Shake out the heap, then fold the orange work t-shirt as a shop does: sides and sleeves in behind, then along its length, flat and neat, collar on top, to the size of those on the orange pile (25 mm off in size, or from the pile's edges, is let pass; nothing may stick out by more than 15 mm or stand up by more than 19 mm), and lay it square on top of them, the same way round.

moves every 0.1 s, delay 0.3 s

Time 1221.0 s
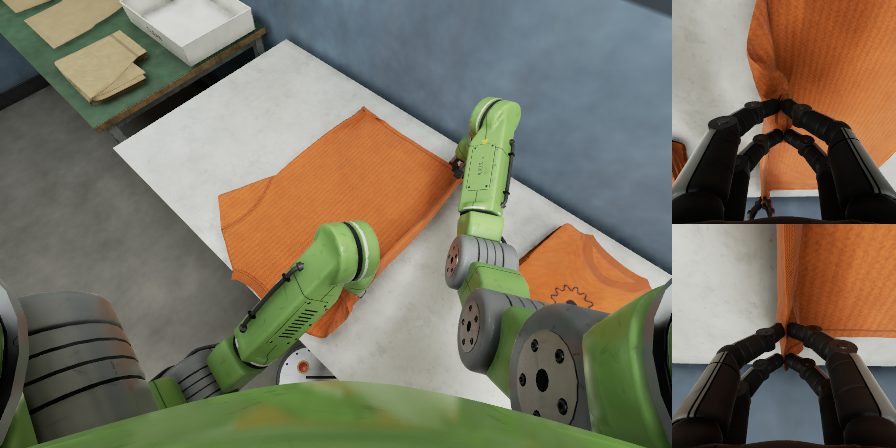C564 R590675379518596523422500563000t518495648i518510648m482507648r482492648e560626290 L506655297507598519421494561000t519504648i518489648m482493648r482507648e448630242 E500563

hold
L500500499501500500500
hold
hold
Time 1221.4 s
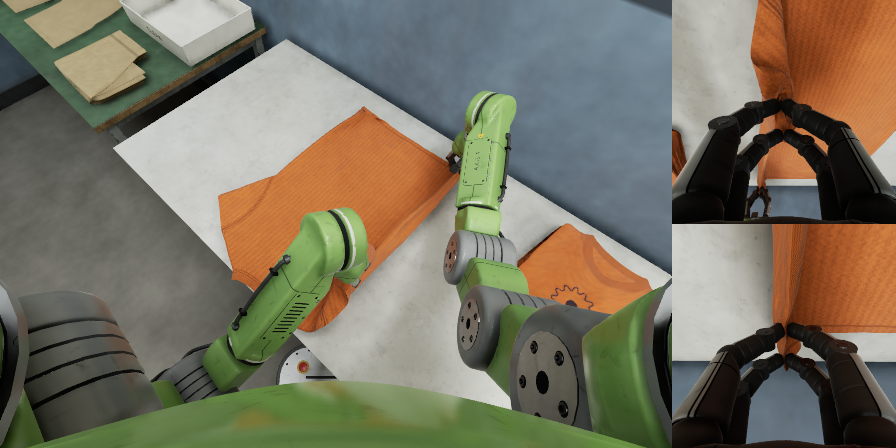C564 R588673381518596523423499564000t518495648i518510648m482507648r482492648e560625292 L504651301509597522420494559000t519504648i518489648m482493648r482507648e449628242 E500563

hold
hold
hold
hold
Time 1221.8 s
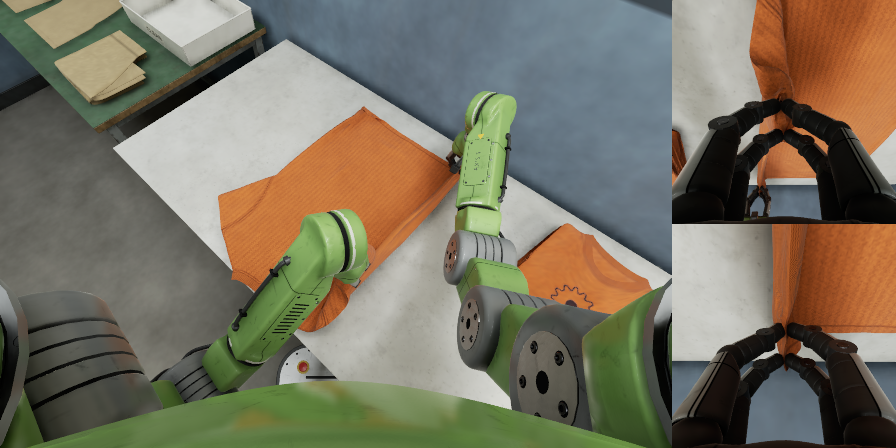C564 R588673381518596523423499564000t518495648i518510648m482507648r482492648e560625292 L504651301509597522420494559000t519504648i518489648m482493648r482507648e448629242 E500563

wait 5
R494499504 L492500507498505501500
R489498509499501500500 L484501516496510501500
R487497512 L480501520496512502500
R487497513500501499500 L479501520496513502500
R486498512500501499500 L479503520496513502500
R486500511 L480505520496513502500
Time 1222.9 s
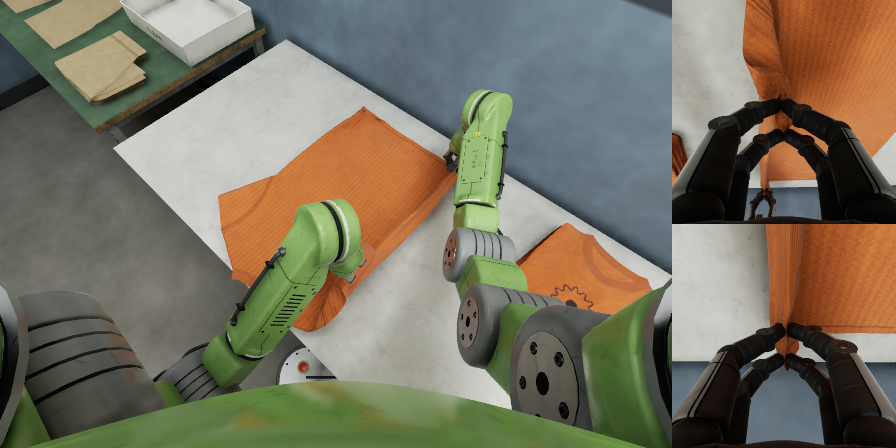C564 R586673383518596523423500564000t518495648i518510648m482507648r482492648e559624294 L501652304510598519424495565000t519504648i518489648m482493648r482507648e449628243 E500563

R487501511499501500500e497494507 L481508520494512502500e506486513
R488503511e496490516 L480511520491512501500e506483517
R489505511498501500500 L479515519490512500500e506487522
R488506511498501501500e498489510 L480516520490512500500e506489525
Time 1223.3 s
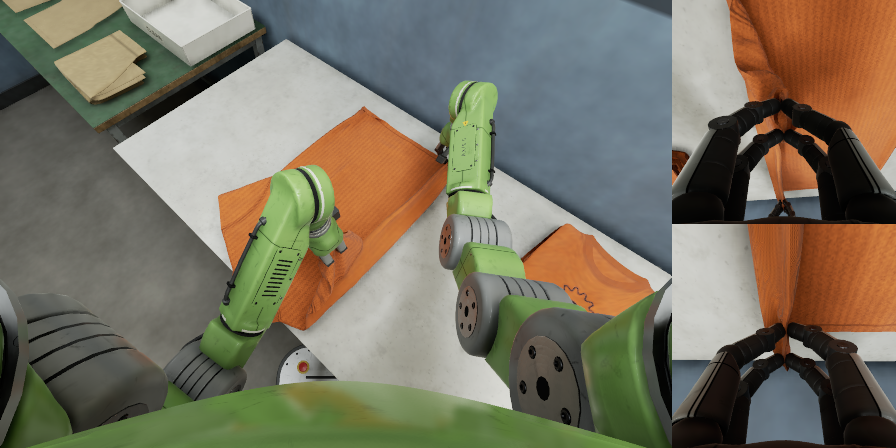C564 R581673388520596522424501565000t518495648i518510648m482507648r482492648e557620299 L493653312510599510437498578000t519504648i518489648m482493648r482507648e451624246 E500563

R488507509e496488515 L480518519490511501500e505486527
R490507509499501500500 L481518518490511501500e504486528
R491506508499501500500 L483520516490510499500e503490530
R492507505 L484522514490510498500
